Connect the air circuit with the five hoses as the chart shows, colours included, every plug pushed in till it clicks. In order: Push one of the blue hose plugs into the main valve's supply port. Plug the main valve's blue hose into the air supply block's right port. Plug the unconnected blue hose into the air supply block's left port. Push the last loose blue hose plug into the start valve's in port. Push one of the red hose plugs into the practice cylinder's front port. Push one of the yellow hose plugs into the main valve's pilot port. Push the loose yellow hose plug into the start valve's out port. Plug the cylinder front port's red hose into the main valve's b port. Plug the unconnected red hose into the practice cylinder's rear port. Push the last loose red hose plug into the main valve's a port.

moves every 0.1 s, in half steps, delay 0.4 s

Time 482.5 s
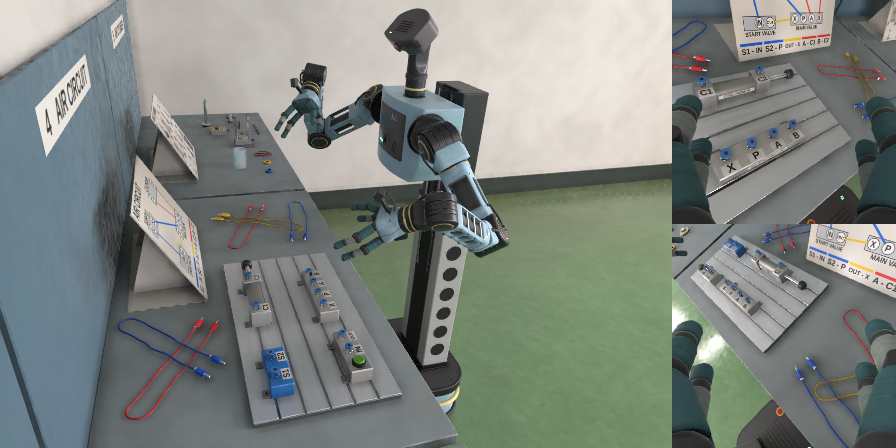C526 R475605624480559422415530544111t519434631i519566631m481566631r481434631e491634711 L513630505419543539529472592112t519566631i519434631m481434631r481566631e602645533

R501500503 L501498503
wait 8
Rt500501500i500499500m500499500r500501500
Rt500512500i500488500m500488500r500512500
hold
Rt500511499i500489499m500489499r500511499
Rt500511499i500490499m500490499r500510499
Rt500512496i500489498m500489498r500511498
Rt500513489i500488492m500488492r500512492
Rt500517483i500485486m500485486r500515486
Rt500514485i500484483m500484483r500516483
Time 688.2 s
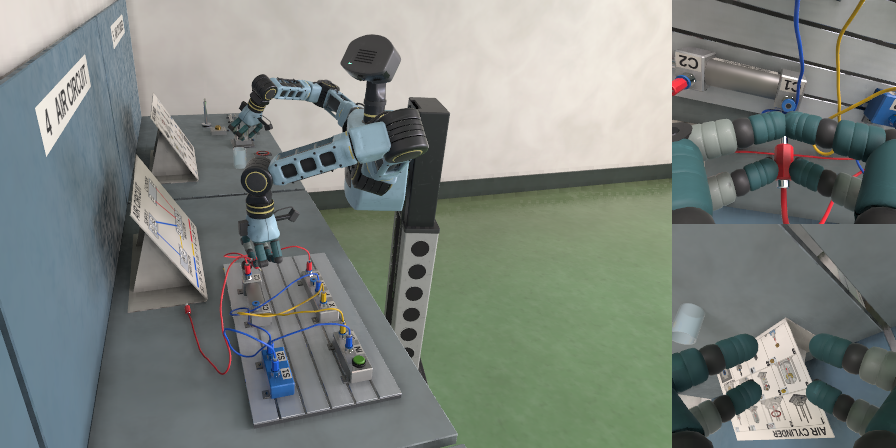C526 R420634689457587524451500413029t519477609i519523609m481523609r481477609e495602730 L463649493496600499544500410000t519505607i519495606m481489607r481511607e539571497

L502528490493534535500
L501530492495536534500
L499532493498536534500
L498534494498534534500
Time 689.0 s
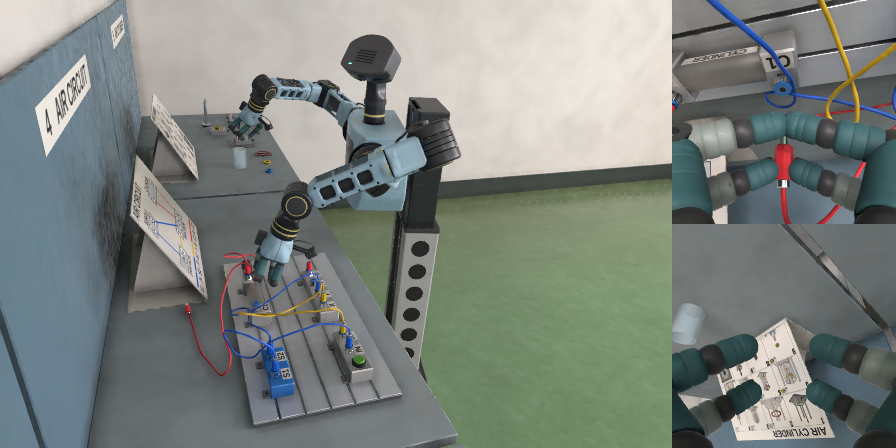C526 R420634689457587524451500413029t519477609i519523609m481523609r481477609e495602730 L462658490457590499503501400000t519505607i519495606m481489607r481511607e555578498

hold
hold
hold
hold
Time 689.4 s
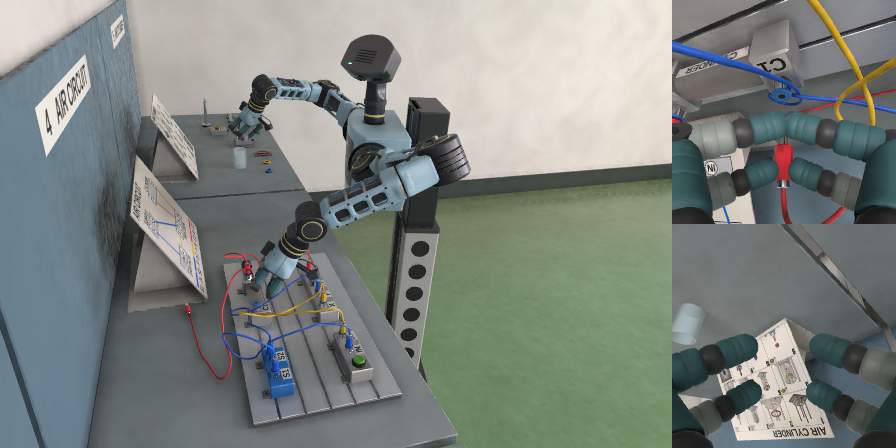C526 R420634689457587524451500413029t519477609i519523609m481523609r481477609e495602730 L461662489446584506490501400000t519505607i519495606m481489607r481511607e559583497

L503506503
L504516505
L502526506500500503500
L502530506
L503528503
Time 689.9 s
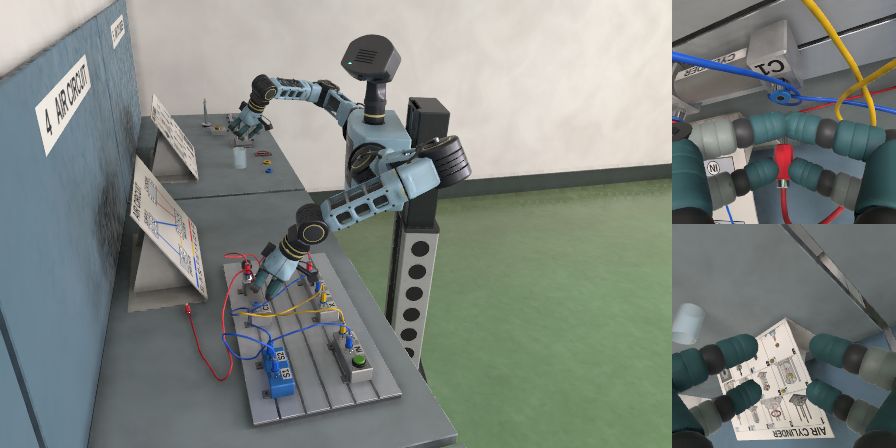C526 R420634689457587524451500413029t519477609i519523609m481523609r481477609e495602730 L461663489446584506489500401000t519505607i519495606m481489607r481511607e559584497

L503522503
L503514500
L503512500
L503510500t500492494i500511491m500513490
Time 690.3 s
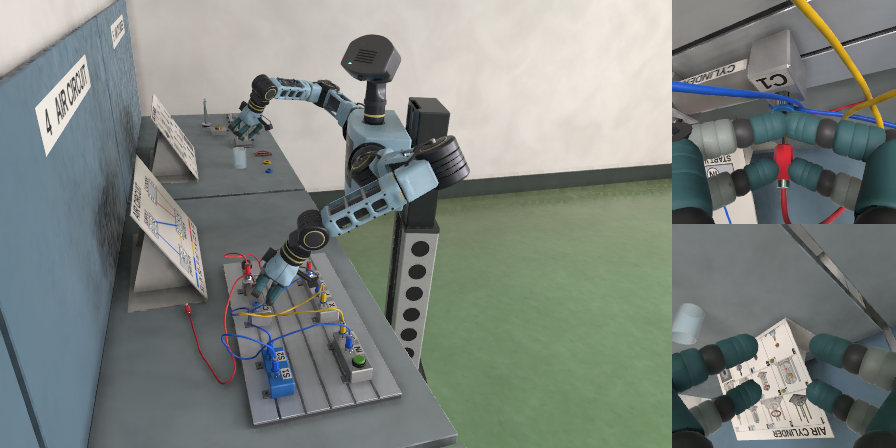C526 R420634689457587524451500413029t519477609i519523609m481523609r481477609e495602730 L461668490445583506489500401000t519505607i519495606m481489607r481511607e557584495

L501510502
hold
Lt500492495
hold
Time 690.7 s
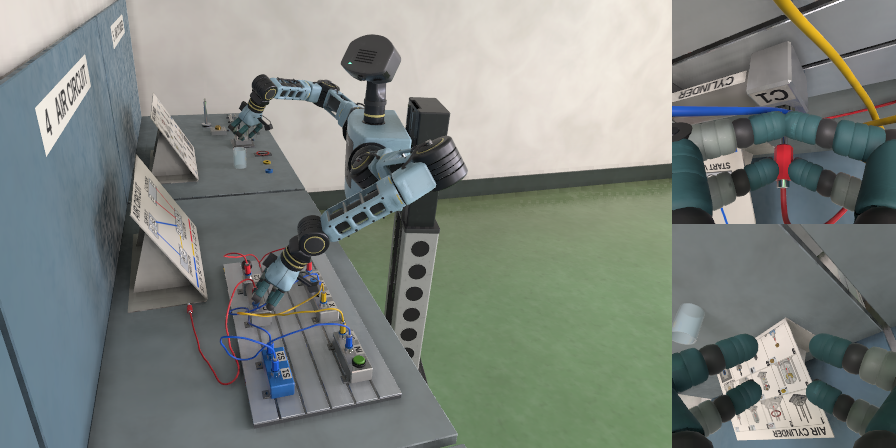C526 R420634689457587524451500413029t519477609i519523609m481523609r481477609e495602730 L461670490445583506489500401000t519505607i519495606m481489607r481511607e556584495

Lr500487490
Lt500492494m500513490
hold
L502504499t500491492i500514488m500515488r500485488
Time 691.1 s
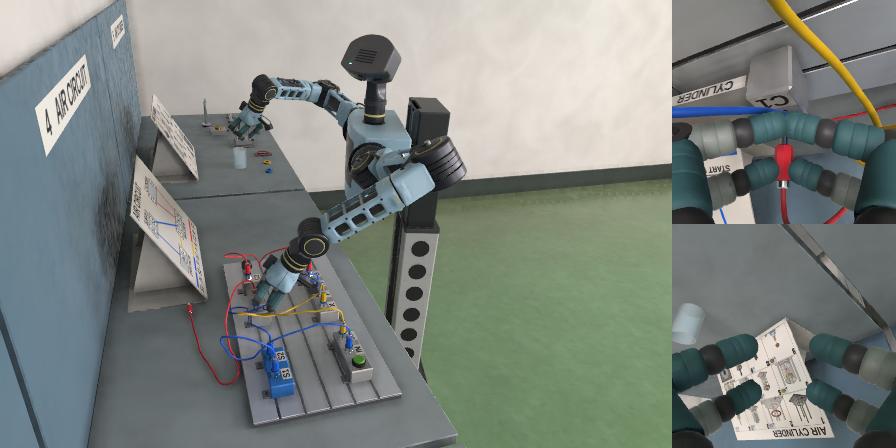C526 R420634689457587524451500413029t519477609i519523609m481523609r481477609e495602730 L461671490445583506489500401000t519505607i519495606m481489607r481511607e556584495

L500514500m500516488
L500522500
L498528501
L498530501
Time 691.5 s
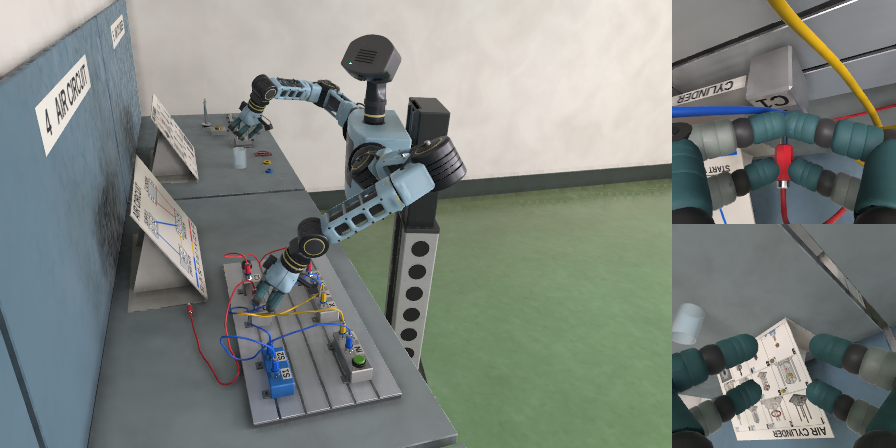C526 R420634689457587524451500413029t519477609i519523609m481523609r481477609e495602730 L461671490445583506489500401000t519505607i519495607m481489607r481510607e556584494

L496532501m500515488
L494528500
hold
L497518500m500514490
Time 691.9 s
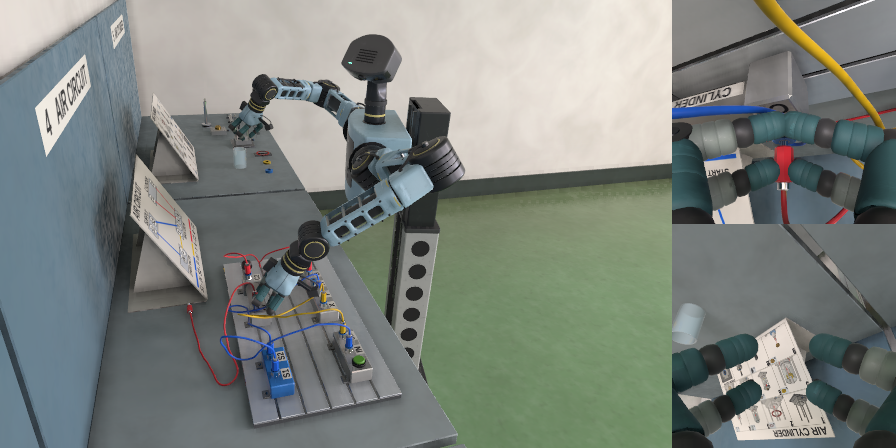C526 R420634689457587524451500413029t519477609i519523609m481523609r481477609e495602730 L461673490444583506489500401000t519505607i519495607m481490607r481511607e554584494

L500508500e503508497
L502500499e508506501
L502494499e510504502
L502492499e505498503
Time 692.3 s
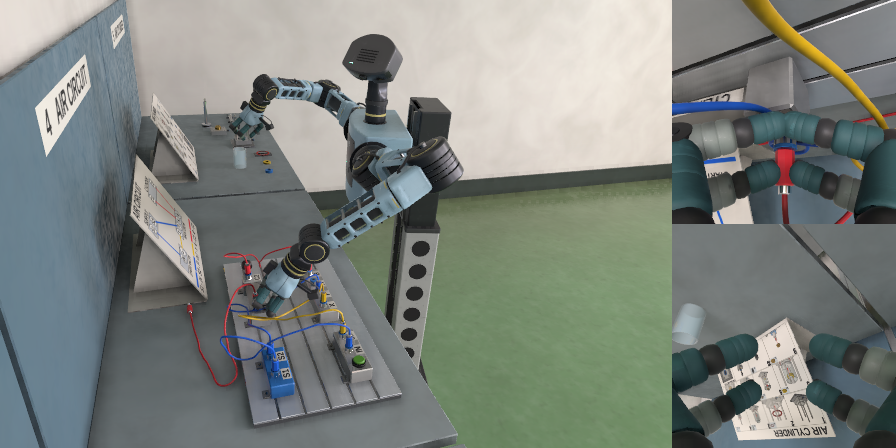C526 R421634689456587524451499413029t519477609i519523609m481523609r481477609e495602730 L461674490443582506489499401000t519505607i519495607m481490605r481511605e553585493

hold
Lm500515489
Lm500516488
Lr500485488
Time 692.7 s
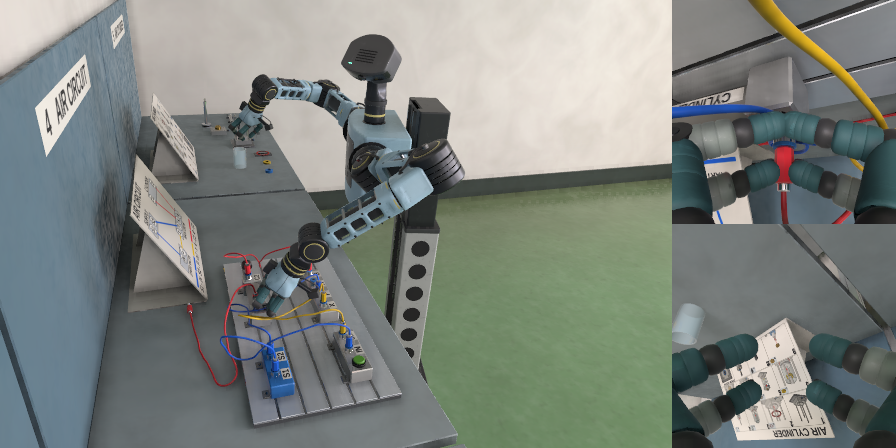C526 R420634689457587524451500413029t519477609i519523609m481523609r481477609e495602730 L461674490444583506489500401000t519505607i519495607m481490606r481511606e554585493

hold
Lt500491493m500515488
Lt500496496i500508493m500510492r500489492
Lt500505500i500497499m500501498r500499498
Lt500511501i500488502m500493501r500507501
Lt500511502i500487503m500492502r500508502
Lt500508502m500493502r500507502
L501498502i500495501r500504501
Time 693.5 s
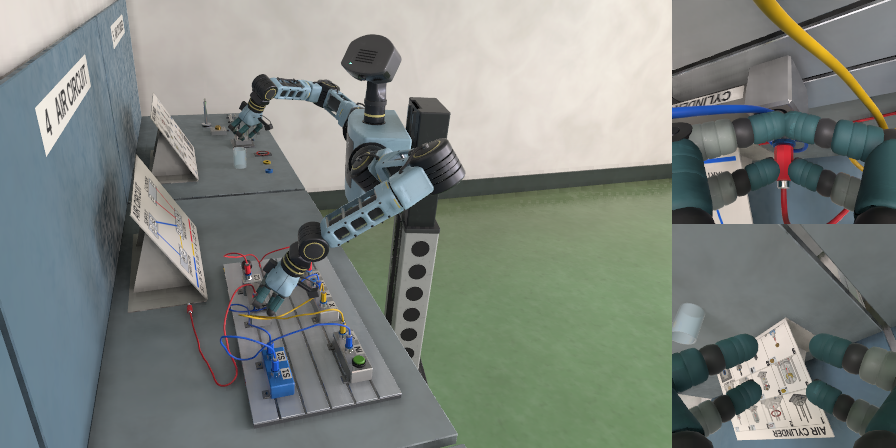C526 R420634689457587524451500413029t519477609i519523609m481523609r481477609e495602730 L461673490445583506489500401000t519506607i519495607m481489607r481511607e555585494

Lm500499500r500501500
L504494502i500498500
L513476499
L523452499
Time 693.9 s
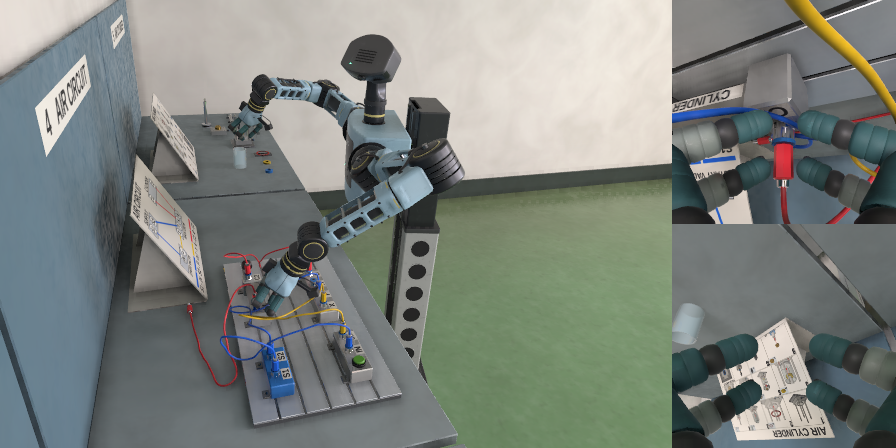C526 R420634689457587524451500413029t519477609i519523609m481523609r481477609e495602730 L461673490445583506489500401016t519516609i519484609m481483609r481517609e555585493

L536422495
L544402496
L547396496i500501500
L546404497
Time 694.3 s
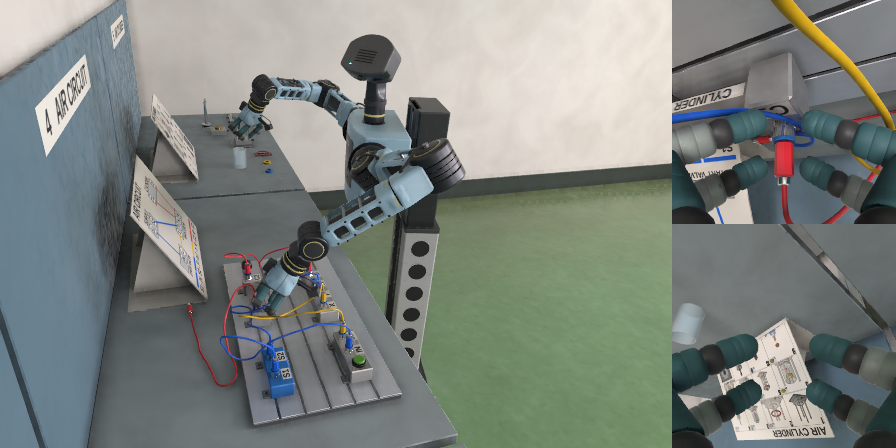C526 R420634689457587524451500413029t519477609i519523609m481523609r481477609e495602730 L462671490445583506489500401020t519518609i519482609m481481609r481519609e557584495

L531434499
hold
hold
L502498499
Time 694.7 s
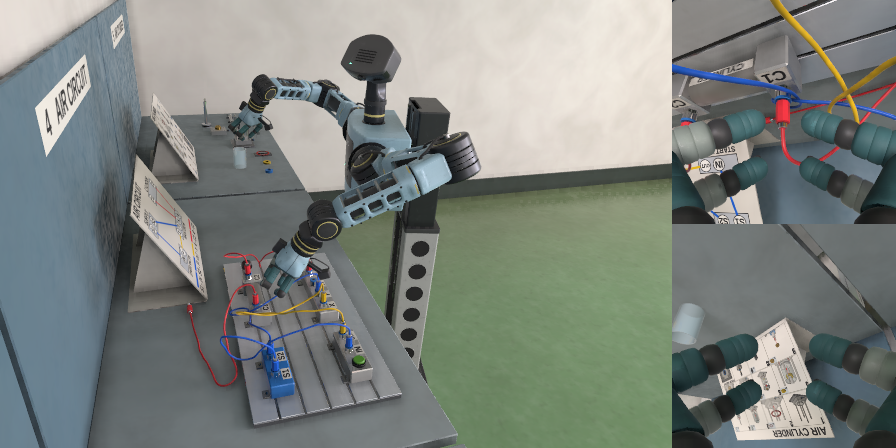C526 R420634689457587524451500413029t519477609i519523609m481523609r481477609e495602730 L469656489445583505490499401020t519518609i519482609m481481609r481519609e570582505

hold
hold
hold
B500500499
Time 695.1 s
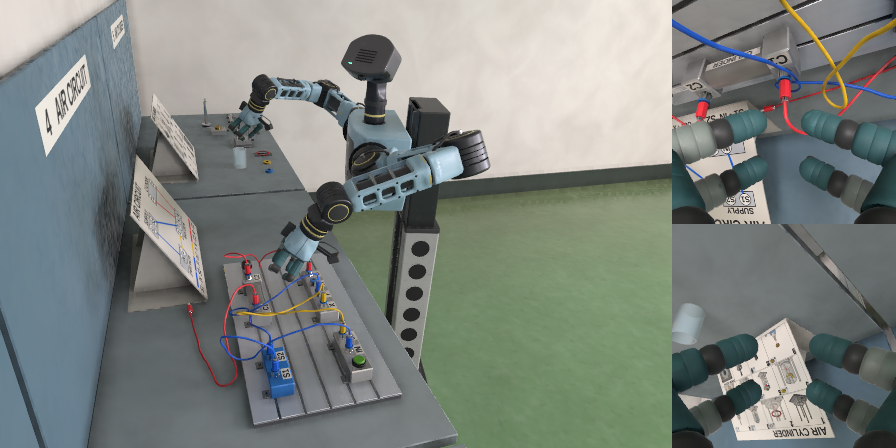C526 R420634689457587524451500413029t519477609i519523609m481523609r481477609e495602730 L471650489445583506489500401019t519518609i519482609m481481609r481519609e572583507

B504503489
B511508473
B518513454
B523516442
B526517436
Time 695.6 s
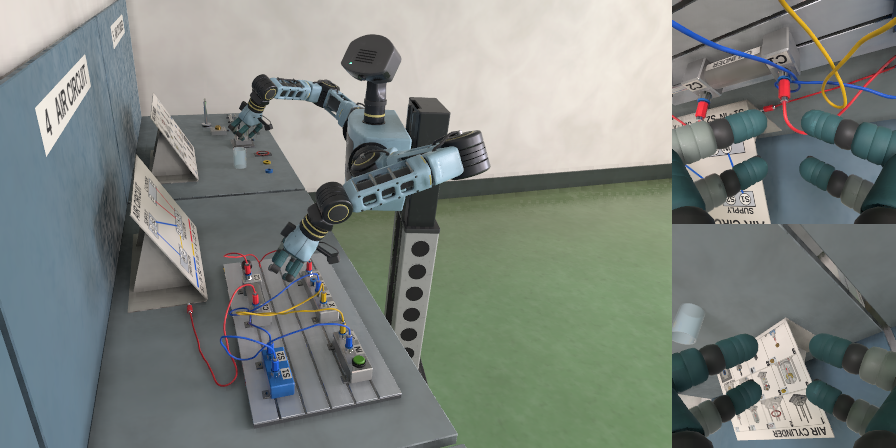C526 R420634689457587524451500413029t519477609i519523609m481523609r481477609e495602730 L471650489445583506489500401019t519518609i519482609m481481609r481519609e572583507

B525516439
B520514449
L505496504 B513509466
hold
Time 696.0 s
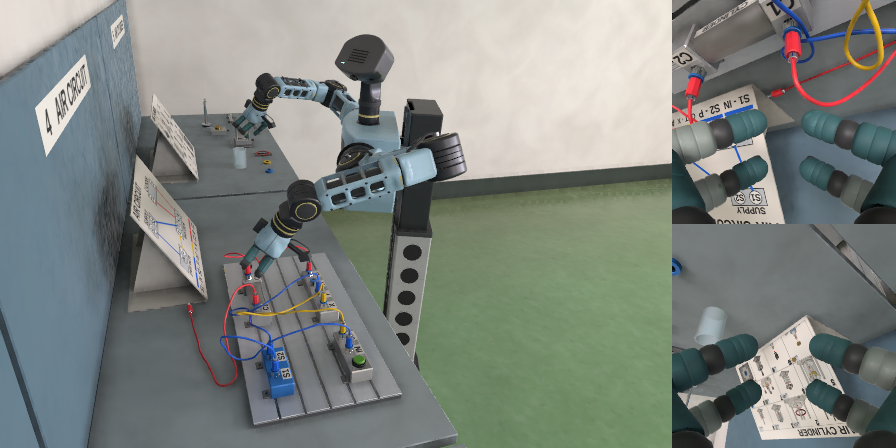C526 R424634698460587529441500419029t519477609i519523609m481523609r481477609e503602730 L452649493446583512478500402019t519518609i519482609m481481609r481519609e554583500

hold
hold
hold
hold
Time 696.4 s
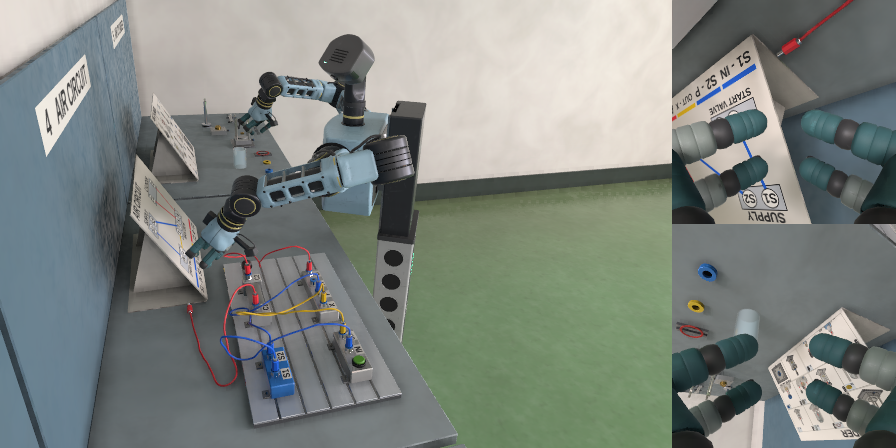C526 R429634709465587535430500429029t519477609i519523609m481523609r481477609e513602729 L426650503449583520463500407019t519518609i519482609m481481609r481519609e528583494

hold
hold
hold
hold
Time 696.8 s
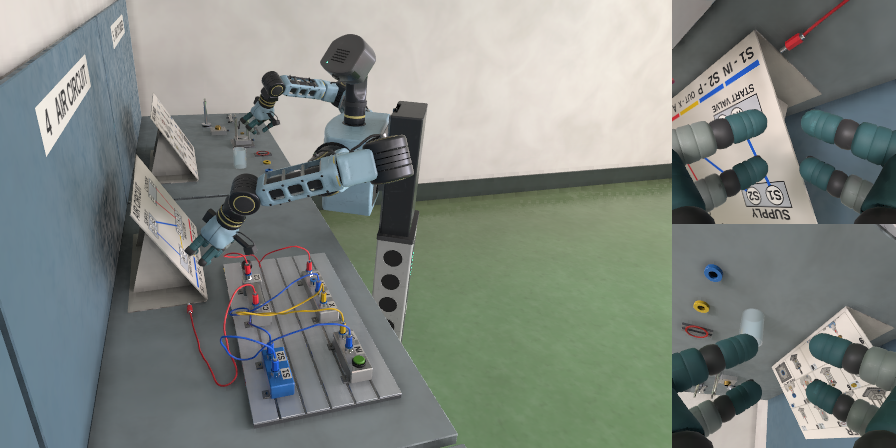C526 R430634709464587535430500429029t519477609i519523609m481523609r481477609e513602729 L427649503448583520464500407019t519518609i519482609m481481609r481519609e529583494

L501506498509492494500
L499518497529474481500
L495536497557446461500
L492554497584416439500
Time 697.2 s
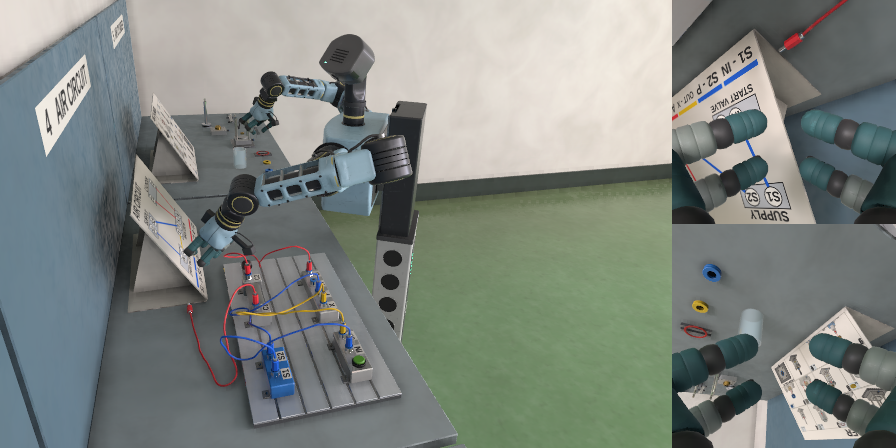C526 R429634709465587535430500429029t519477609i519523609m481523609r481477609e513602729 L427650503448583520464500407019t519518609i519482609m481481609r481519609e529583494

L486566500606390417500
L481574504619372397500
L473574504623364385500
L467572502620366378500
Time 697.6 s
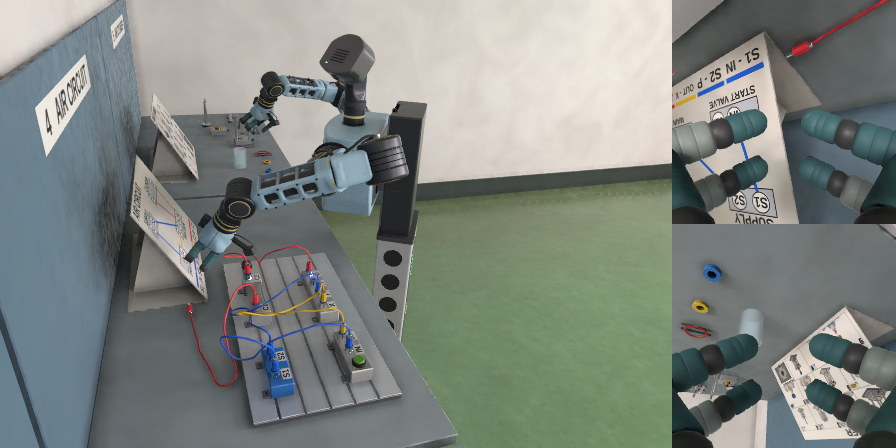C526 R429634709464587535430500429029t519477609i519523609m481523609r481477609e513602729 L426653503455585528483523404019t519518609i519482609m481481609r481519609e521582491

L463566497610378383500
L465558491595396398500
L472546488575418418500
L481532489551444445500
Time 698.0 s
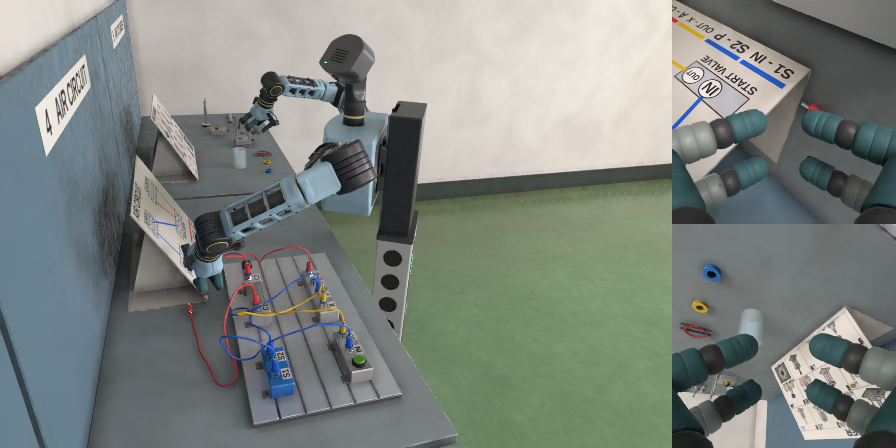C526 R429634709464587535430500429029t519477609i519523609m481523609r481477609e513602729 L423665504472575560568559457019t519518609i519482609m481481609r481519609e501588484

L492516494527470470500
hold
L502500501
hold
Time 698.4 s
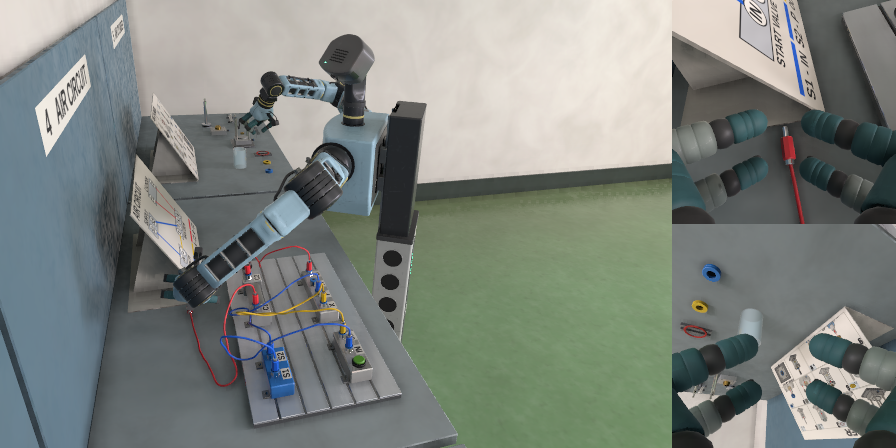C526 R429634709464587535430500429029t519477609i519523609m481523609r481477609e513602729 L417675502469553579595510530019t519518609i519482609m481481609r481519609e489598481

hold
L497510515499504502500t500502500i500498500m500499500r500501500
L492524526499508502500
L491538532499510502500i500498500
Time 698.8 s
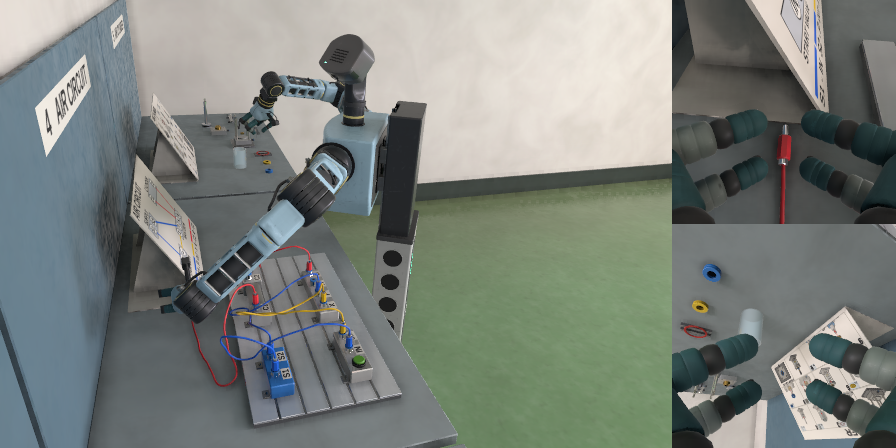C526 R429634709465587535430500429029t519477609i519523609m481523609r481477609e513602729 L416676502467550580592499538019t519518609i519482609m481481609r481519609e488600481

L491546528499508502500m500499500r500501500
L497542519
L499534512
L501520506
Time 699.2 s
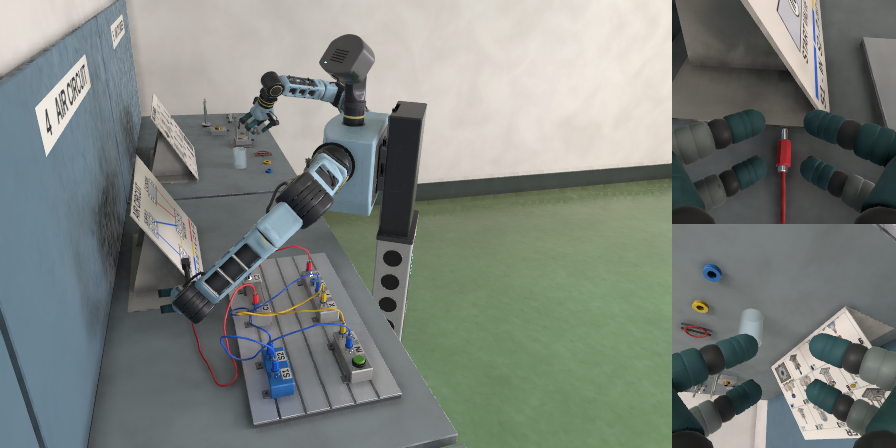C526 R429634709465587535430500429029t519477609i519523609m481523609r481477609e513602729 L415679505470550581594500535023t519520609i519481609m481481609r481519609e486602481

hold
hold
L502502501t500495500i500505500m500505500r500495500
hold
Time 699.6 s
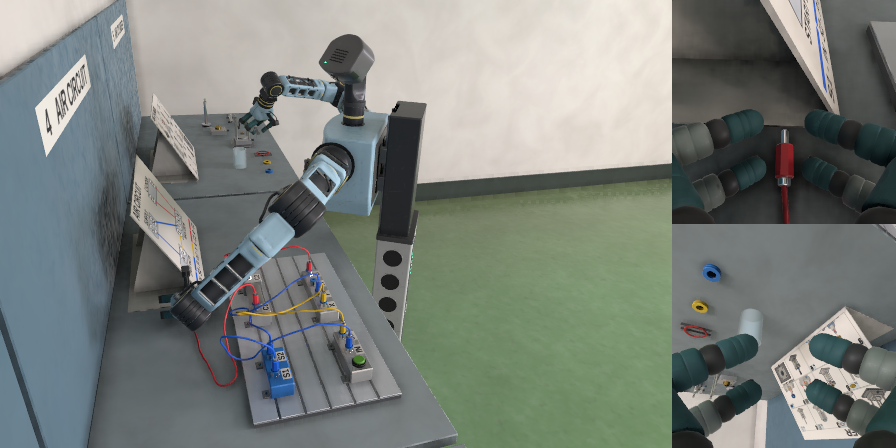C526 R429634709465587535430500429029t519477609i519523609m481523609r481477609e513602729 L414685508471550582594501533024t519520609i519480609m481480609r481520609e484606481

Lt500495500i500505500
Lt500495500i500505500m500505500r500496501
Lt500495500i500505500m500505500r500496501
Lt500495500i500505500r500496500
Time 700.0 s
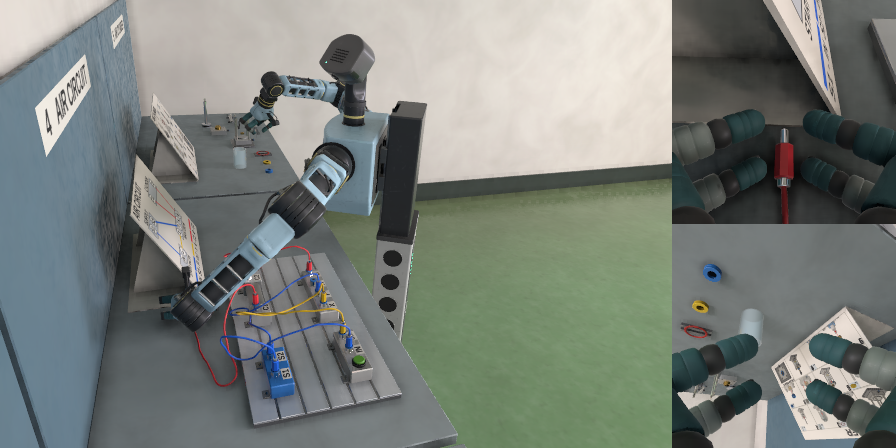C526 R429634709465587535430500429029t519477609i519523609m481523609r481477609e513602729 L414686508471550581594501533017t519516609i519483609m481483609r481517608e484606481

Lt500495500i500505500r500498500
Lt500495500i500505500m500499500r500501500
Lt500495500i500505500
Lt500500499i500500499m500501500r500499500
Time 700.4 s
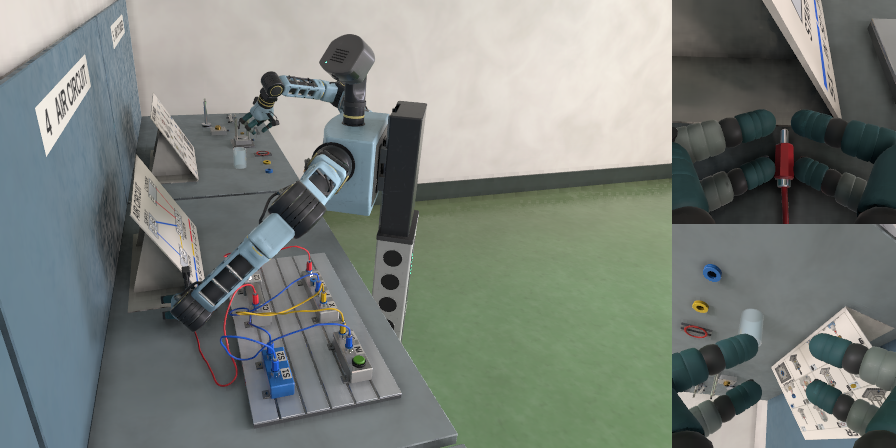C526 R429634709465587535430500429029t519477609i519523609m481523609r481477609e513602729 L414686508471550581594501533007t519511609i519488609m481487609r481514609e484606481

Lt500499498i500503497m500505498r500495498
Lt500495495i500508493m500510494r500490494
Lt500492493i500513489m500515489r500485489
Lt500492493m500514489
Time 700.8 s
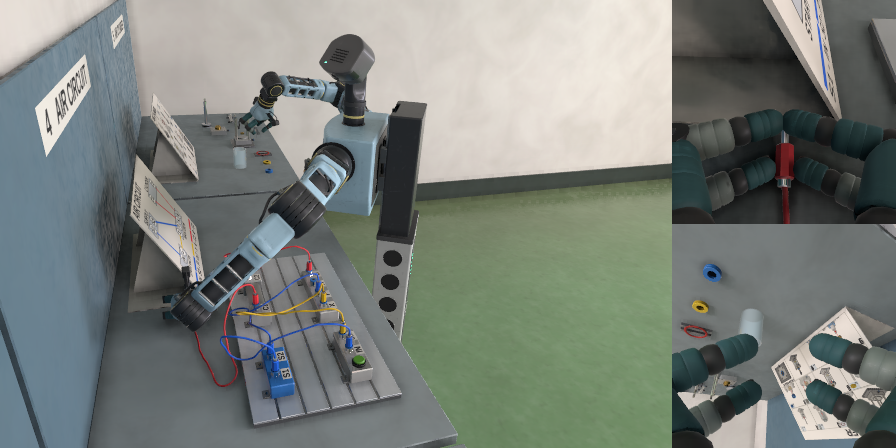C526 R429634709465587535430500429029t519477609i519523609m481523609r481477609e513602729 L414686508471550581594501533000t519506609i519492609m481487609r481514609e484606481

Lt500493494
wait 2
L503478499496506499500
L504452498489512498500
L506416494482522495500
L510392492476528493500
L509382489473532494500
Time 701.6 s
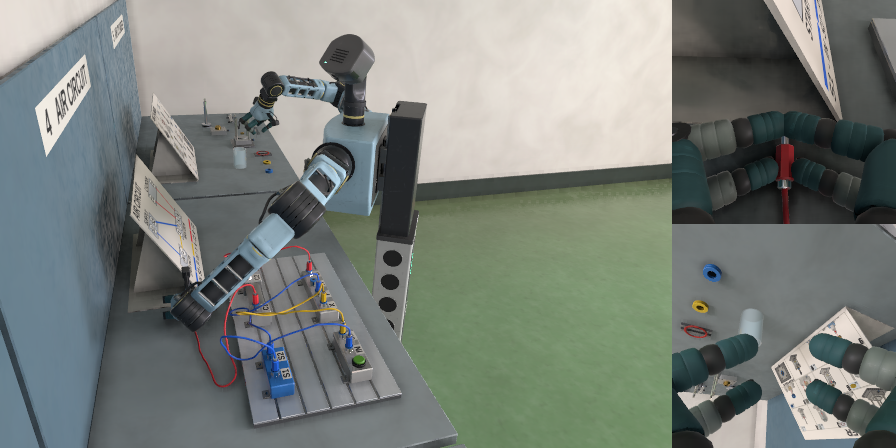C526 R429634709465587535430500429029t519477609i519523609m481523609r481477609e513602729 L414685508471551581594501533000t519505607i519495607m481489608r481512608e484606481

L511384488470534494500
L507394486471536497500
L508402484471538497500
L508412481469536499500
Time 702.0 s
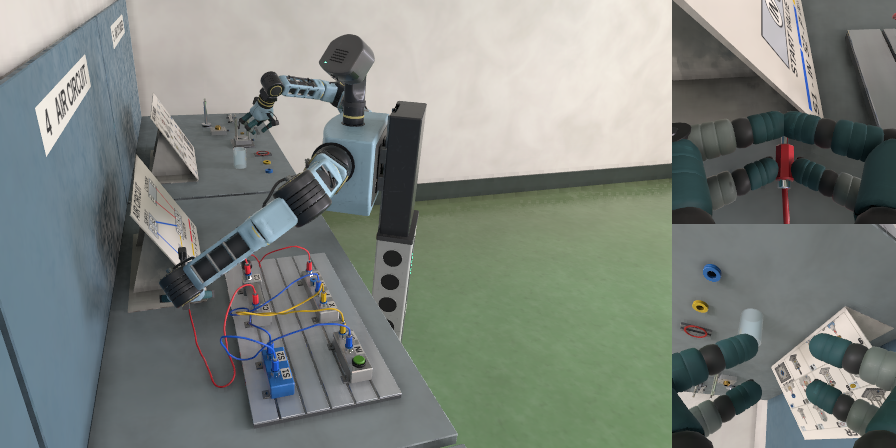C526 R429634709465587535430500429029t519477609i519523609m481523609r481477609e513602729 L415673507482559578598501522000t519505607i519495607m481489608r481512608e487600481

L510420478471536500500
L510430478470536502500e492490504
L510438478471536504500
L508448477472534505500
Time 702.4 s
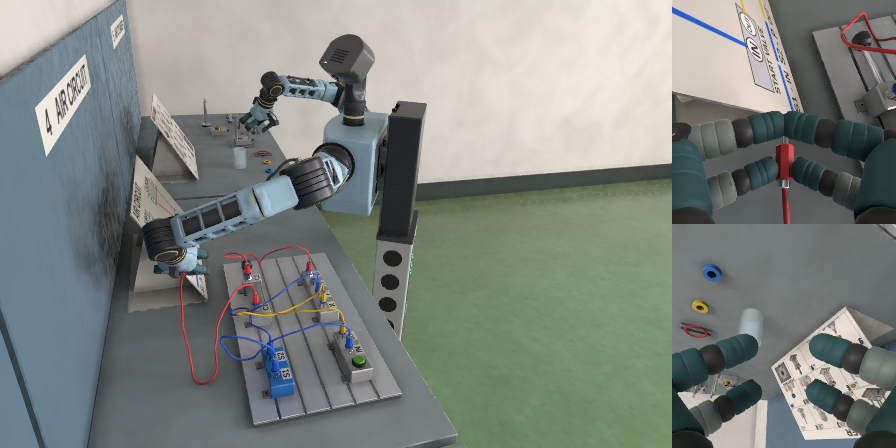C526 R429634709465587535430500429029t519477609i519523609m481523609r481477609e513602729 L417654504500574567600501498000t519505607i519495607m481489608r481512608e488591483

L510458478474532507500
L508474484482522505500
hold
L503494499497504501500
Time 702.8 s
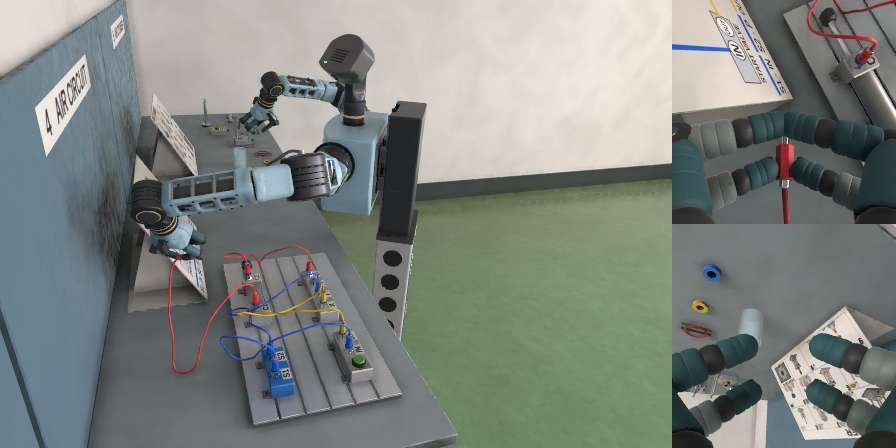C526 R429634709465587535430500429029t519477609i519523609m481523609r481477609e513601729 L418643499511585552597501478000t519505607i519495607m481489608r481512608e487589484

L502498501
hold
hold
hold
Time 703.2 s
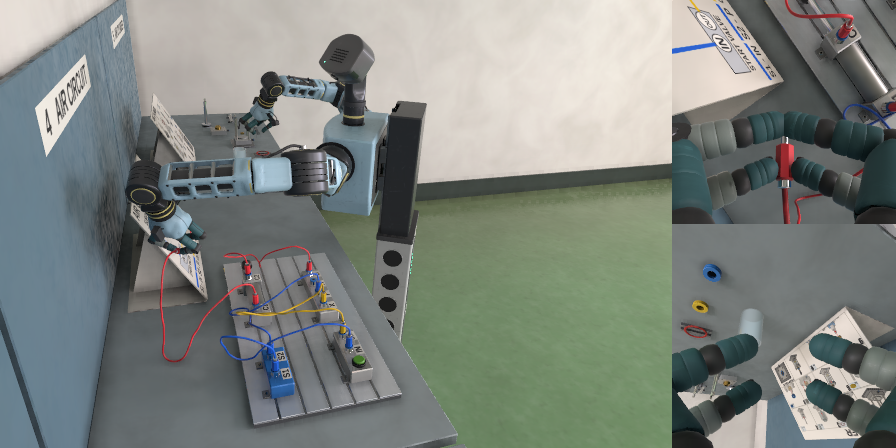C526 R429634709465587535430500429029t519477609i519523609m481523609r481477609e513601729 L419640497514589544595501468000t519505607i519495607m481489608r481512608e487588484

B498495502
B495486506
B491475512
B488465517
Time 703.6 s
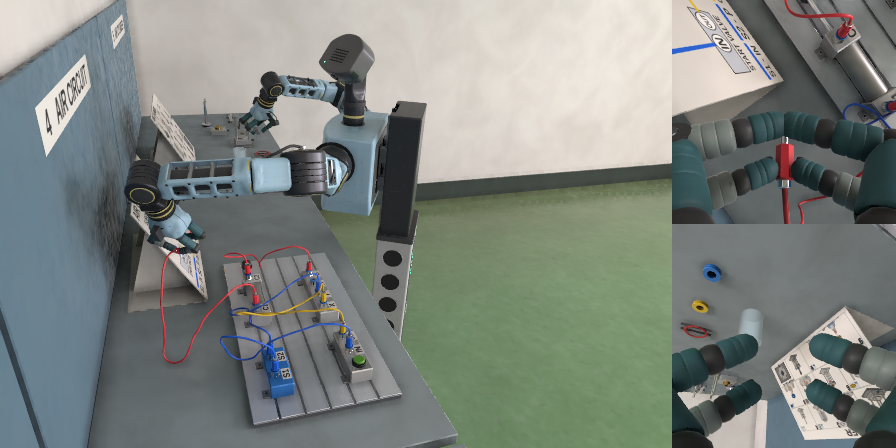C526 R429634709465587535430500429029t519477609i519523609m481523609r481477609e513601729 L419640497514589544595501468000t519505607i519495607m481489608r481512608e487588485

B485455521
L505496503 B482447524
B480441527
B479436529
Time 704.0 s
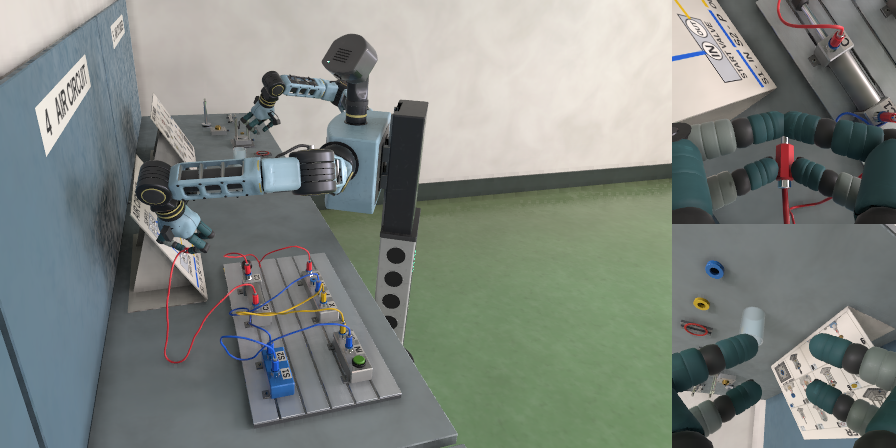C526 R430634712464587534431500427029t519477609i519523609m481523609r481477609e514602734 L425640500513589544595501470000t519505607i519495607m481489608r481512608e492587488

B479434531
B478434531
B478435530
B479438528
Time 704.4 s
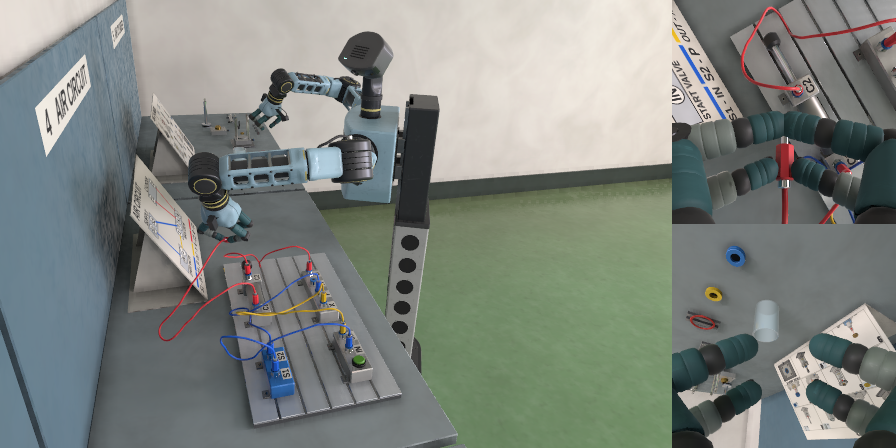C526 R435634726461587531437500423029t519477609i519523609m481523609r481477609e517602751 L445640513510589545597501477000t519505607i519495607m481489608r481512608e511587505

B482444526
B484452523
B487461518
B490470514
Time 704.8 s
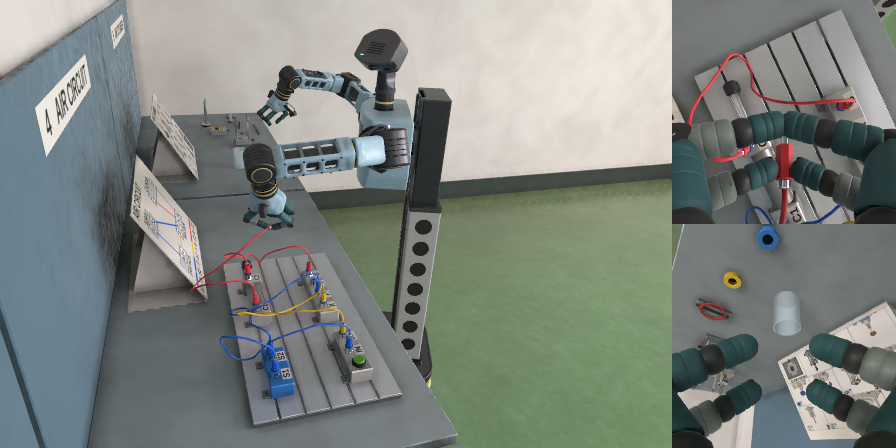C526 R440634744459587527445500417029t519477609i519523609m481523609r481477609e518601779 L470640533505589546599501487000t519505607i519495607m481489608r481512608e539588534

B493481509
B497492504
hold
hold
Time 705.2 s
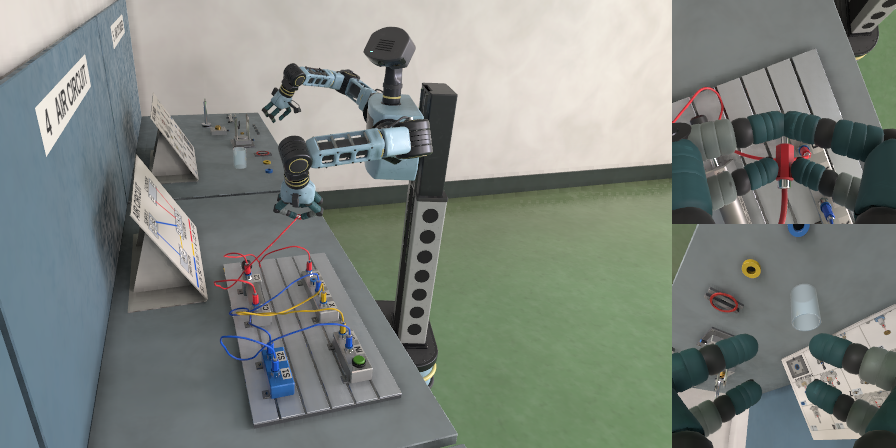C526 R442634754457587525449499414029t519477609i519523609m481523609r481477609e518601791 L482640545503589546600501492000t519505607i519495607m481489608r481512608e550588547

hold
hold
hold
hold
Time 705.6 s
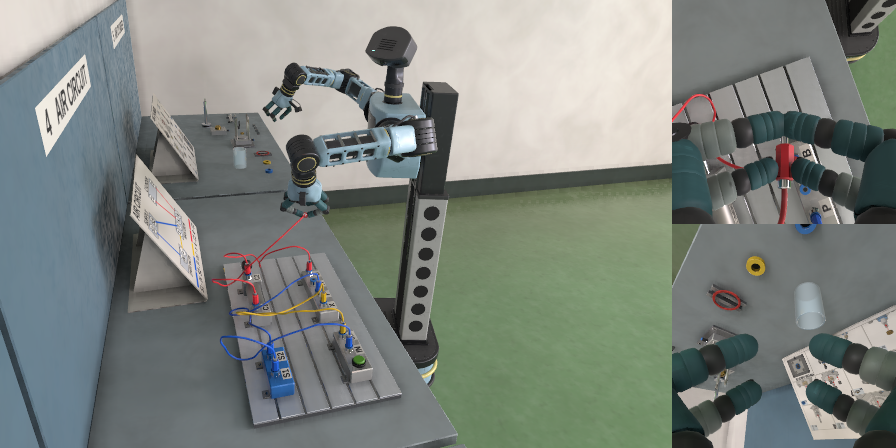C526 R442634755457587525450500413029t519477609i519523609m481523609r481477609e517601795 L485640547502589546600501493000t519505607i519495607m481489608r481512608e554588552

hold
hold
hold
L507490493490510501500
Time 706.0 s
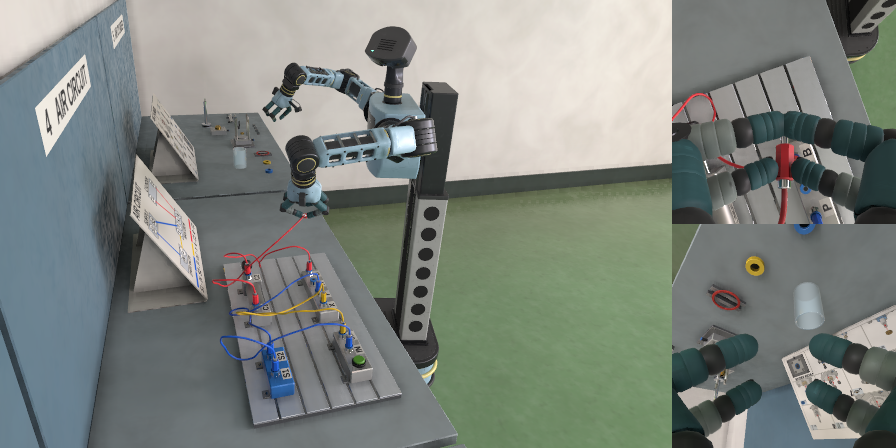C526 R442634755457587525450500413029t519477609i519523609m481523609r481477609e517601795 L485640547502589546600501493000t519505607i519495607m481489608r481512608e554588552

L514482485481522503500
L517478477474530504500
L517480474470534505500
L517486471468536507500
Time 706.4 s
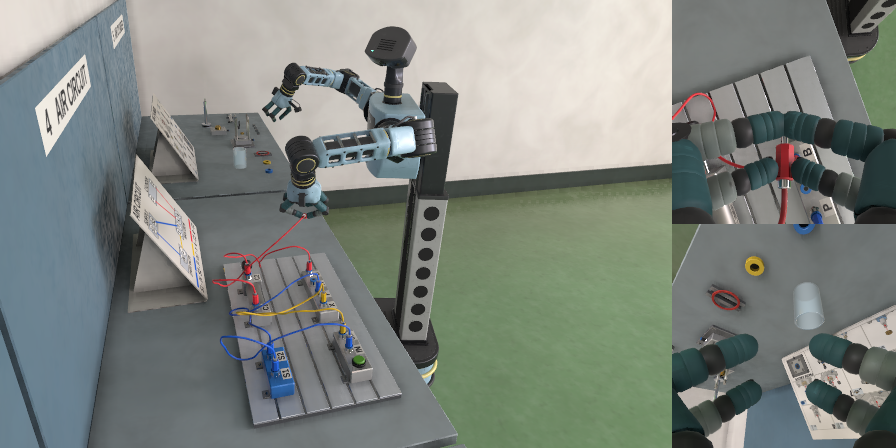C526 R442634755457587525450500413029t519477609i519523609m481523609r481477609e517601795 L485640546503589545600501492000t519505607i519495607m481489608r481512608e554587552

L517492471470536508500
L517500471470536511500
L516506470471536512500
L516510470472536514500
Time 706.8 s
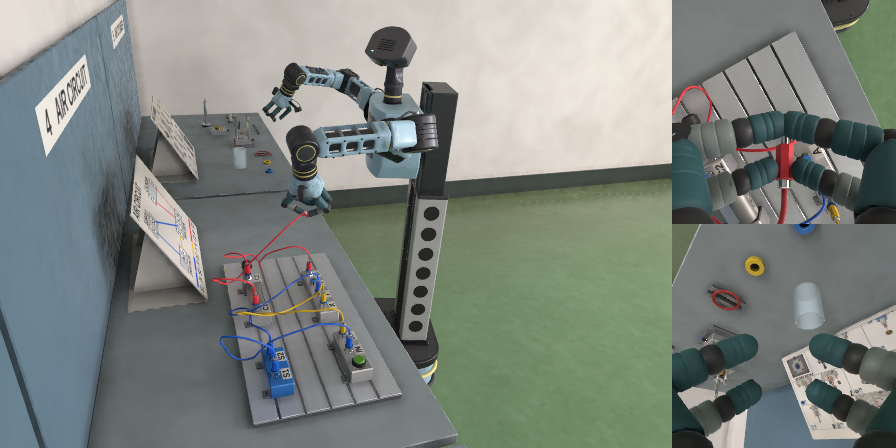C526 R442634755457587525450500413029t519477609i519523609m481523609r481477609e517601795 L487637542507595532597501476000t519505607i519495607m481489608r481512608e555585553

L516514470472536514500
L516520470472536517500
L514524471473536518500
L514530471475536520500
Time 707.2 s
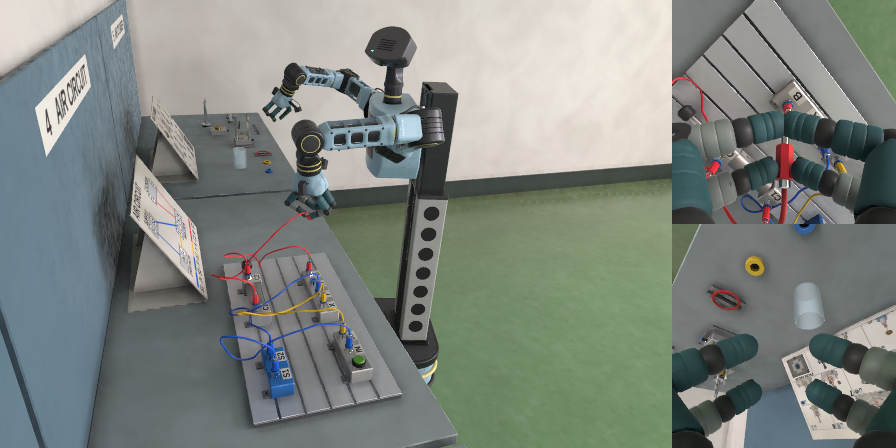C526 R442634755457587525450500413029t519477609i519523609m481523609r481477609e517601795 L490638536505599511589501453000t519505607i519495607m481489608r481512608e560582555

L513532472475536520500
L511536474476536521500
L511540477477536523500
L510542478480536526500
